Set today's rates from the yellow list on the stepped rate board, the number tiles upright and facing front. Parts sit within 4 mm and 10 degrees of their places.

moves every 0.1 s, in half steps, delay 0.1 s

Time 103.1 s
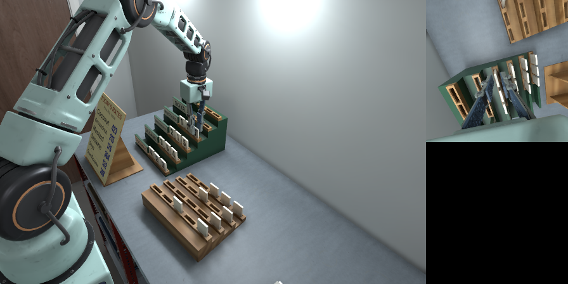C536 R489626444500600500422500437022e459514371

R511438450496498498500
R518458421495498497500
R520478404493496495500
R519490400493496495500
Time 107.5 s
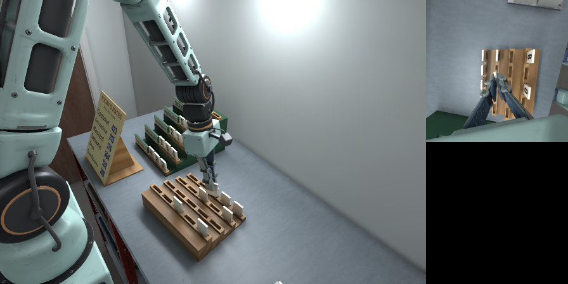C536 R502630381520598493469499405005e455493343

R483468594501410502500
R482470595501410502500
R482470595501410502500e528506493
R482470595503410500500e536512494
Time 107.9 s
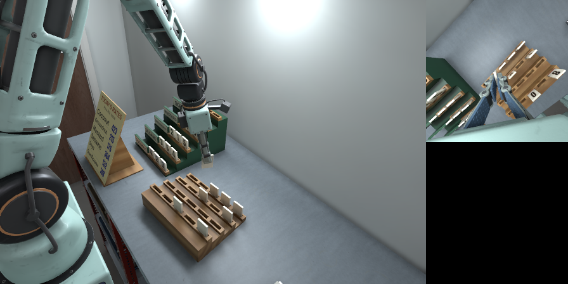C536 R499623400520598505528499404005e456493342

R482472595503410500500
R480472596501408502500
R480472599501408502500
R482472598503408500500
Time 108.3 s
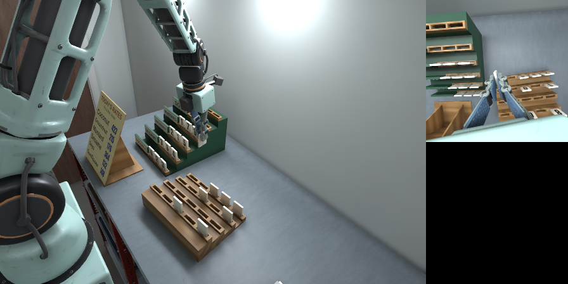C536 R494616423510598517587499451005e468498343

R481474593503410500500
R479472597503408500500
R480476596503410500500
R482476598503418500500
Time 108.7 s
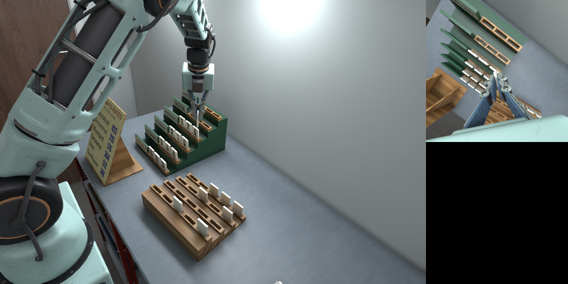C536 R490610445496598520598500518005e480511352

R482478598502430499500
R482482595502448499500
R483492581502472499500
R490504552502488499500
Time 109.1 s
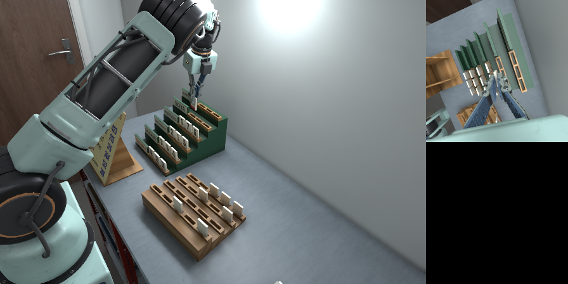C536 R486606465487598516580501560005e480528370

R498516523
R502514506503500500500
R501508502
R500506500
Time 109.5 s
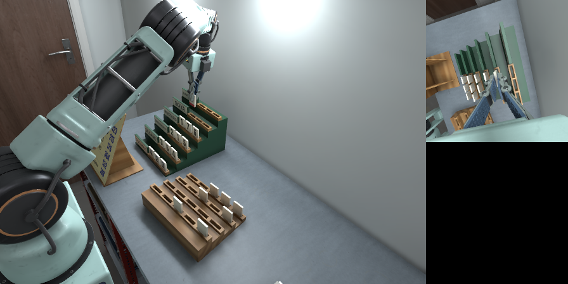C536 R485609470487598516578500563005e479532372

hold
hold
R500500500
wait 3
R499518498
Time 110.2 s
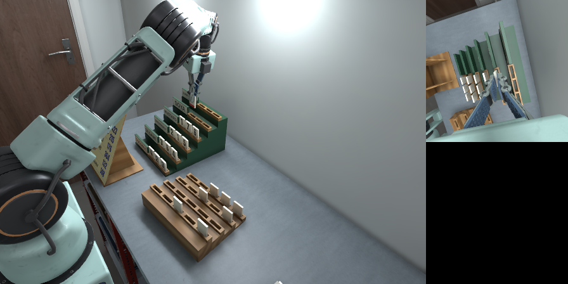C536 R485609470487598516578500563005e479532372

R499538496
R500542497
R500538500
R500532500
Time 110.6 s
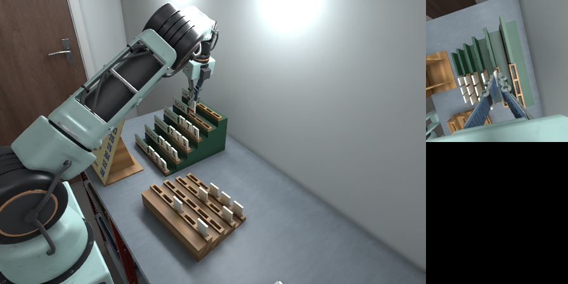C536 R485616469487598516578500563005e481533372

R500528500
R500520500
R500512500500500500516e507508499
R500506500
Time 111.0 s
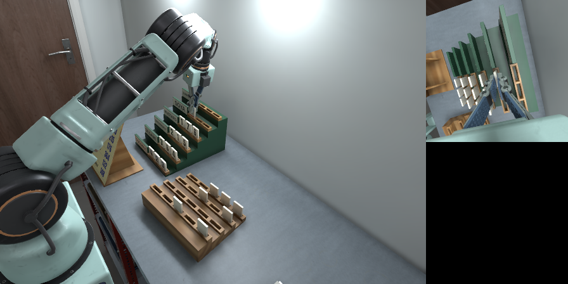C536 R485622469487598516578500563005e482536373

hold
hold
R500498500
R500486500
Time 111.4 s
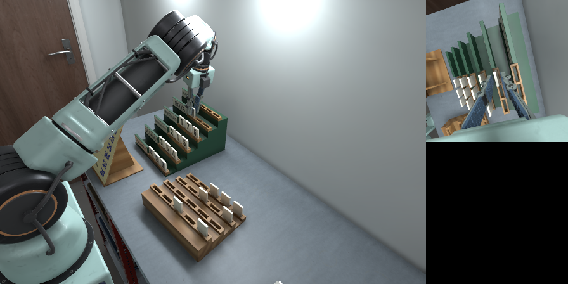C536 R485623469487598516578500563022e482536373

R500470497
R504446489499500498500
R511432473497498497500
R520448442497498497500
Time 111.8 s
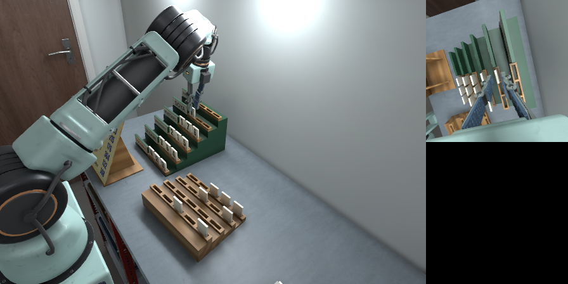C536 R486614467488598516578500563022e481530370

R531476415495498497500
R539498399495496497500
R537512400495496497500
R536522401495496497500e520466432
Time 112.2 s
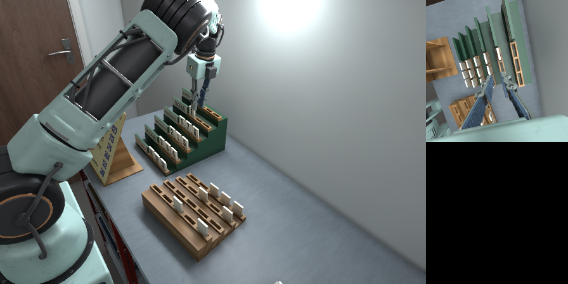C536 R492609451490599513577499564022e485520358

R535526404495496497500e518474436
R538530402493496495500e513476440
R537532403493498495500
R534534405493498498500
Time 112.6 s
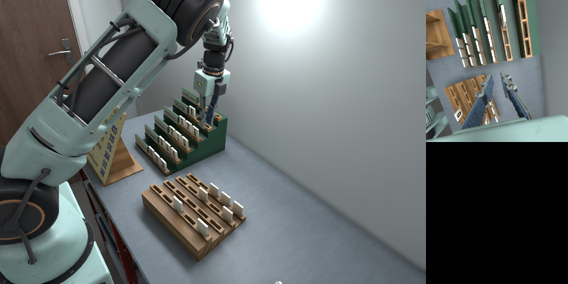C536 R501616427494599509575499566022e488512340

R535538404492496496500
R537540406493496495500
R535542407495496497500
R534544408495498497500
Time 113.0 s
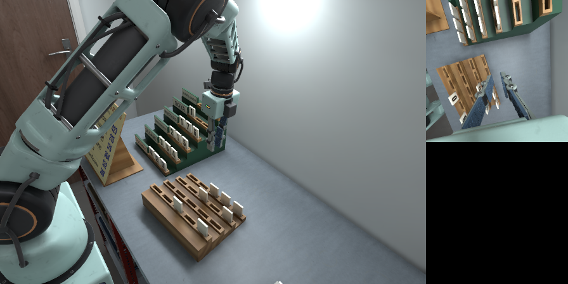C536 R508624406496600505573499568022e490508330

R533546411493498495500
R531546421493496495500
R525546433
R516538459
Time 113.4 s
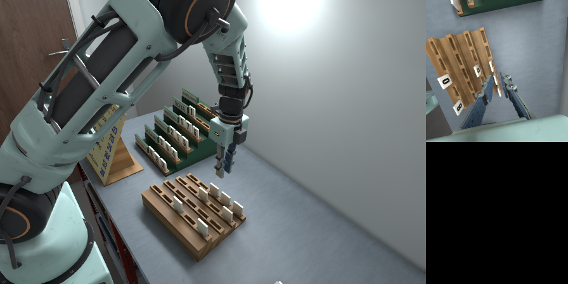C536 R515634388499600501571500570022e492508324

R505528483499500498500e513510500
R500518497e509508505
R500510500e504506505
Re500502503
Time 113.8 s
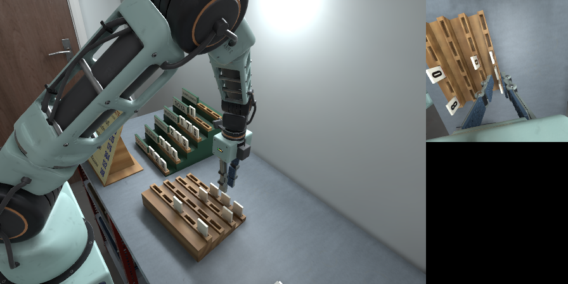C536 R516640384500600500571500570022e494510324

hold
hold
hold
R502518499
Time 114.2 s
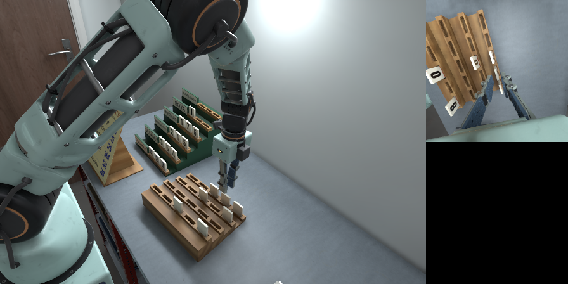C536 R516640384500600500571500570022e493510324

R500536497
R500550497
R500548500
R500538500
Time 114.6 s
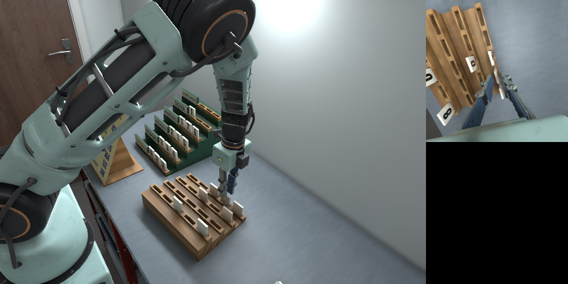C536 R517648383500600500571500570022e496514326

R500522500499498498478
R500510500
hold
hold
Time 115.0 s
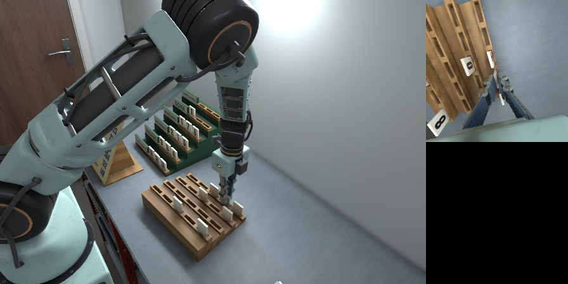C536 R517653384500600500571500571005e498517329

hold
hold
R500498500
R500486500
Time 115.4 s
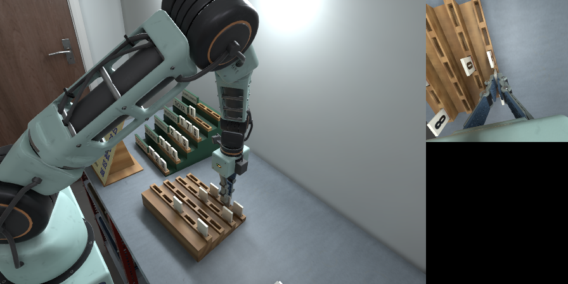C536 R517653383500600500571500571005e498517329

R500472500500502500500
R497446505500508500500
R496424514500520500500
R490418529500546500500
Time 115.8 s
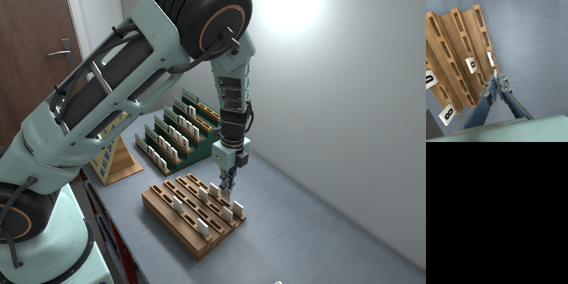C536 R516644384501600500574500567005e495513327

R485424545498570501500e460468514
R483434555498584501500
R483446555498588501500
R481454559500590500500
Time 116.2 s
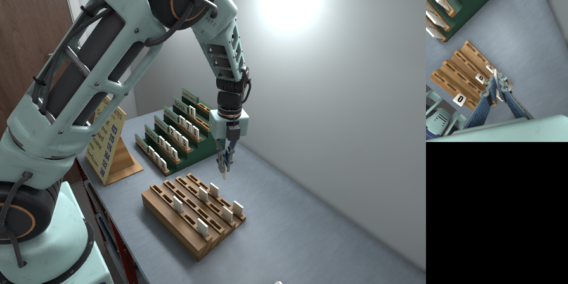C536 R513626396500600499599500512005e484504332

R479458563500592500500
R479462563500590500500
R479466566500590500500
R479468569500590500500
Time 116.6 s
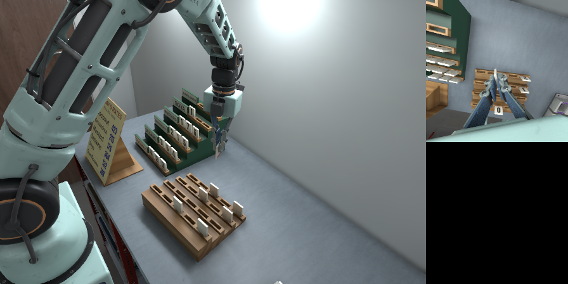C536 R509619408500600500588500453005e478503339

R479470569500592500500
R479472569500592500500e479510543
R479476569499590498500e480514545
R477478570499590498500
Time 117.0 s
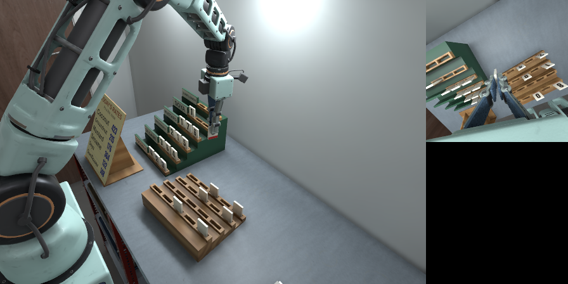C536 R504612423500600500538500407005e472504350

R477480570502590499500
R477482570502590499500
R477484573500590500500
R476486579500588500500
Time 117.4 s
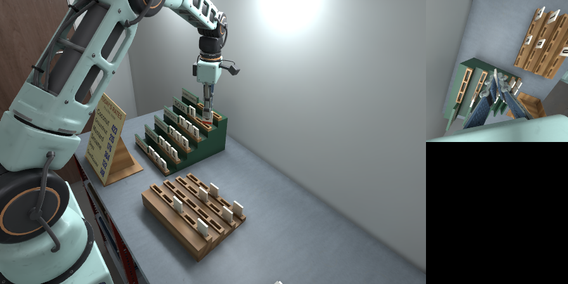C536 R498607441500600500463499407005e466511364

R475488583500584500500
R473494581502566499500
R477502576502542499500
R486512550502520499500
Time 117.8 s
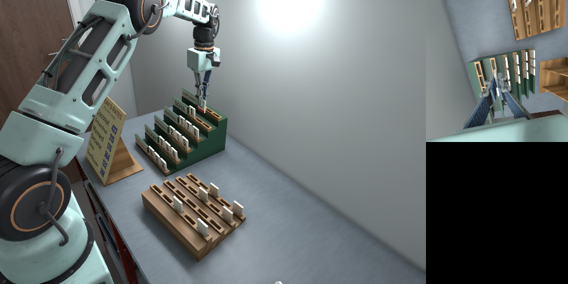C536 R493605459500600500423500436005e461523378

R495520519
R500516503
R502510499500500500500
R500506500
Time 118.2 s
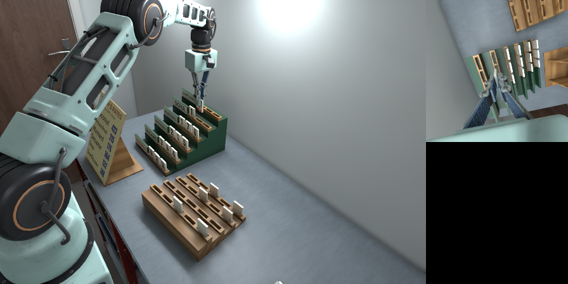C536 R492609461500600500422500437005e461526380

R500504500
hold
hold
R497518500
R496536501
